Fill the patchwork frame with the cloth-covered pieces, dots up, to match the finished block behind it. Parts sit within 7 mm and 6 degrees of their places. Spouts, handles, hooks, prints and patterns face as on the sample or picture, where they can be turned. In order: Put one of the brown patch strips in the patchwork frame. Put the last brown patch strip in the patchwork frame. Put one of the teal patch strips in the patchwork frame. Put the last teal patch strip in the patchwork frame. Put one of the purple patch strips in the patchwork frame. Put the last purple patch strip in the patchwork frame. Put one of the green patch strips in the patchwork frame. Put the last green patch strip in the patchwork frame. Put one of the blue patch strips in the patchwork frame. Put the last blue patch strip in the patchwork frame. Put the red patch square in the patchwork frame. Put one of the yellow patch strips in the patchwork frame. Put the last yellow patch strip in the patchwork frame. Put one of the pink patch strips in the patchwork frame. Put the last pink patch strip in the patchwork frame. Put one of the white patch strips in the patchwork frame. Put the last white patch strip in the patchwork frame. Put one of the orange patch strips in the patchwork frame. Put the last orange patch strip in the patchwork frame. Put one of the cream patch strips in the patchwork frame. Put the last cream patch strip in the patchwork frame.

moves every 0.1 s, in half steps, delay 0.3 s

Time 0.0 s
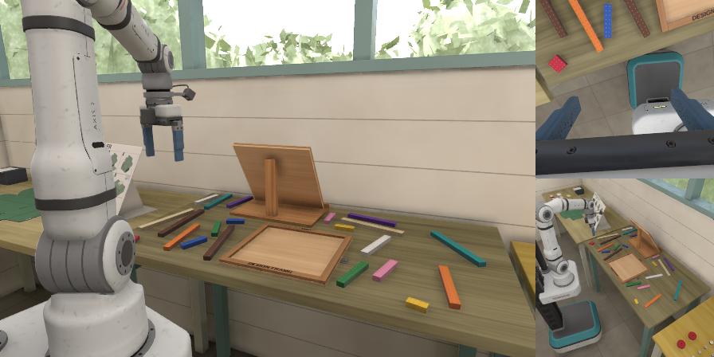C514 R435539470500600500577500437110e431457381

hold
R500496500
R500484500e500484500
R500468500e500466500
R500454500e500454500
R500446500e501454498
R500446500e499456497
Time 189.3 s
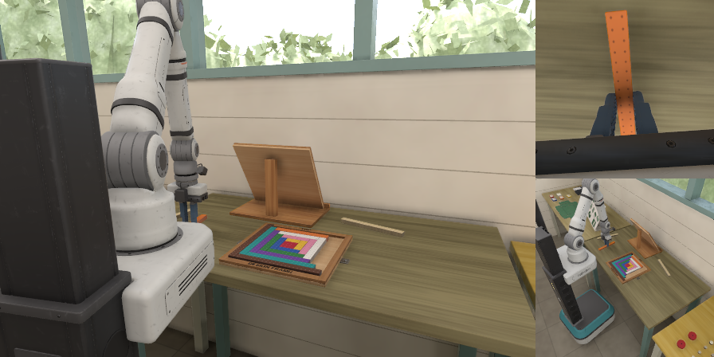C514 R441597506500600499595500468019e439450479

R604500466
R604500466501504498500
R604500466501504498500
R604500466
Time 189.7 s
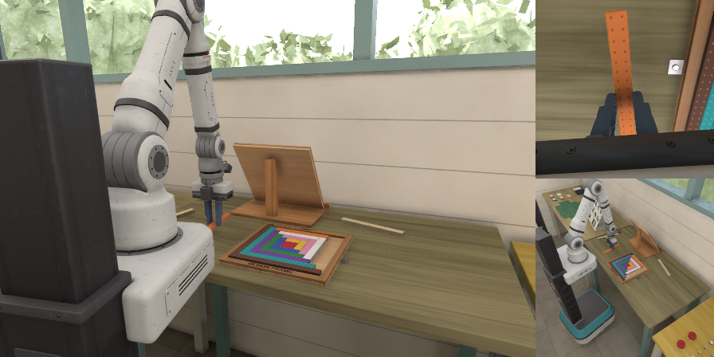C514 R462595499499600500594500466019e453447473

R604500466498502499500
R604500466498504499500
R602500465
R602500465499504497500
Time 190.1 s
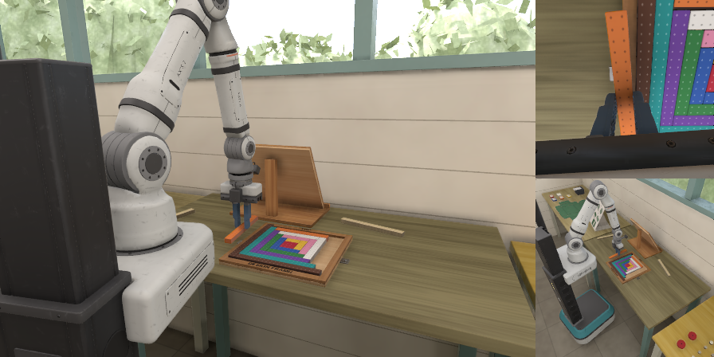C514 R483595492499600500593501463019e467448468

R604500466
R604502466500504500500
R604502466500504500500
R601504467
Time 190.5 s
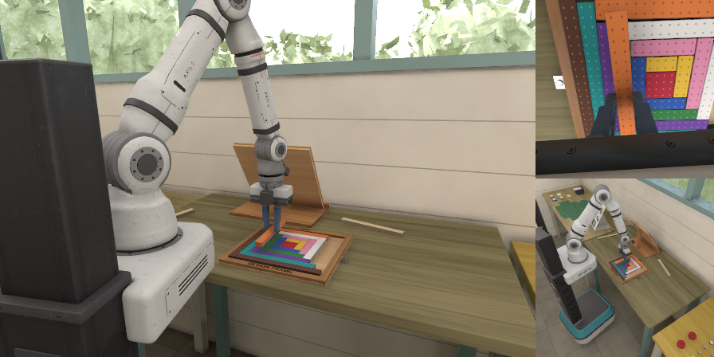C514 R504595485499600500592500461019e479450461

R591506472499502497500
R575508474498504499500
R554506482
R532504490500502500500
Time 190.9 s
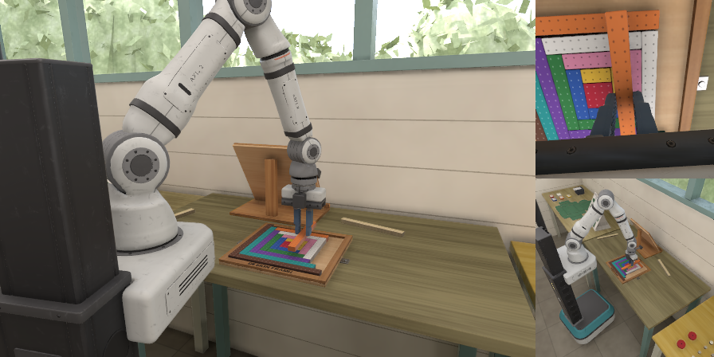C514 R525596478499600500591501459019e490454455

R515502495
hold
hold
hold
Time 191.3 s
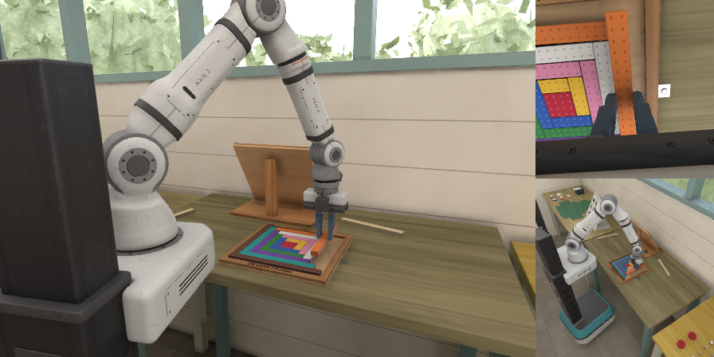C514 R537597474499600500590500457019e496458452

hold
R499510502
R499520502
R502524501
R502522501
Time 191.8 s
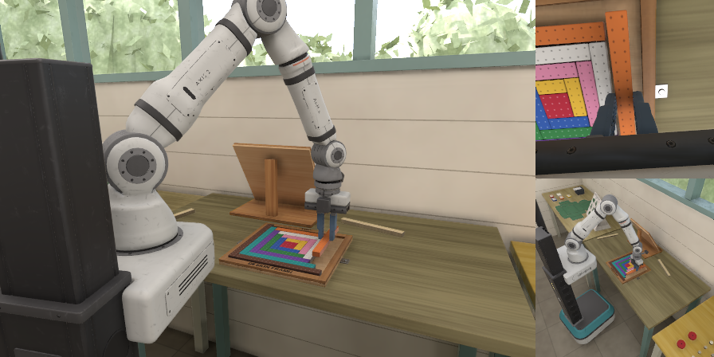C514 R538597474499600500590500457019e496458452

R498518499
R494514498
R492508497
R489504495
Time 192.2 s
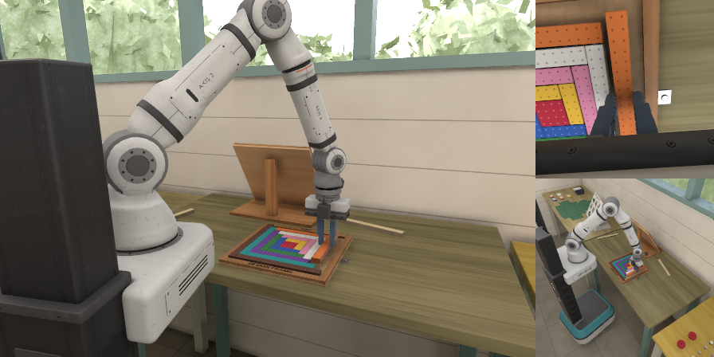C514 R538602474499600500590500457019e499461454

R489500495
R489498495
R496498500
R502500501500500500510
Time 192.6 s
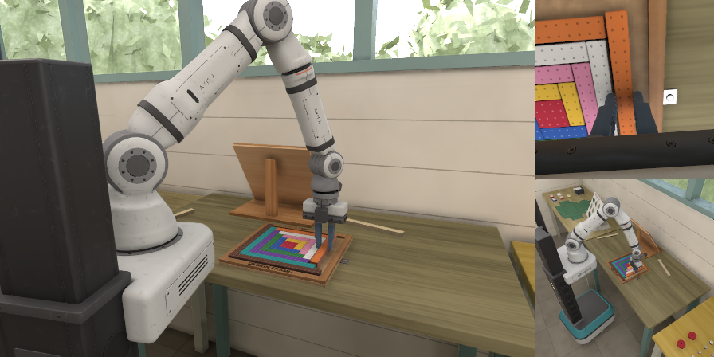C514 R536604474499600500590500457019e500462454

R502500501500500500508
hold
hold
hold
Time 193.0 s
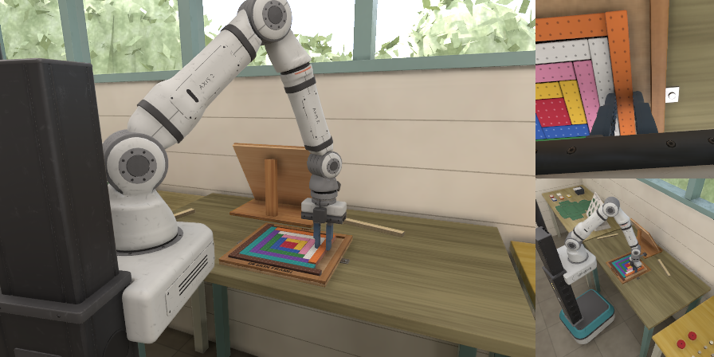C514 R536604473500600500590500457019e499462454

hold
R505480503500508500500
R509462508500518500507
R515460517500528500500
R521472523500534500500
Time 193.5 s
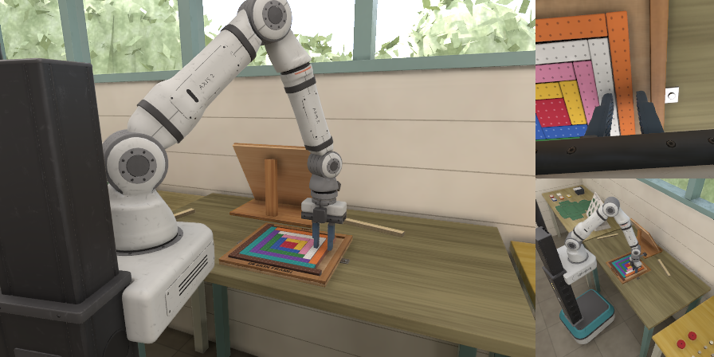C514 R536604474500600500590500457027e499462454

R532482532500538500500
R535488534500540500500
R536494537500538500500
R538498538500538500500
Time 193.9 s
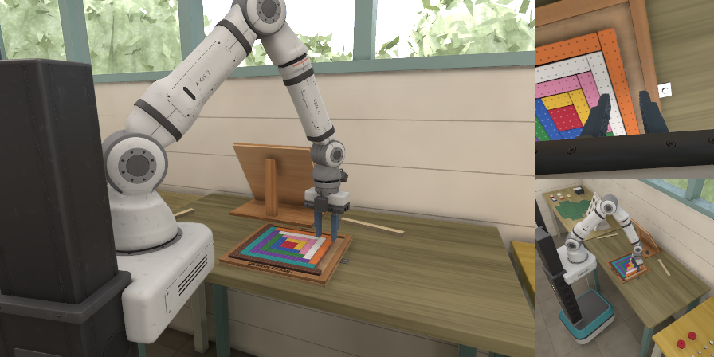C514 R539597477500600500581500441034e496459454

R538500538500538500500
R538500538500538500500
R538500538502538501500
R538498538502538501500
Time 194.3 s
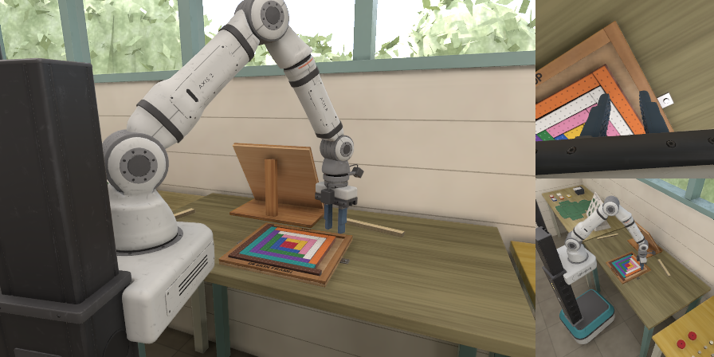C514 R547595484500600499561500421034e498462457

R538494538500538500500
R538488538501538498500
R538484538501538498500
R536482537500538500500
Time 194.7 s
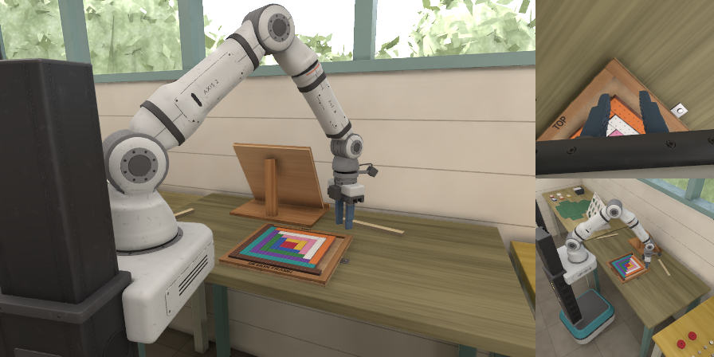C514 R555595492499600500537500407034e502467460

R536484537500538500500
R538484538500538500500
R538484538500538500500
R538482538500538500500
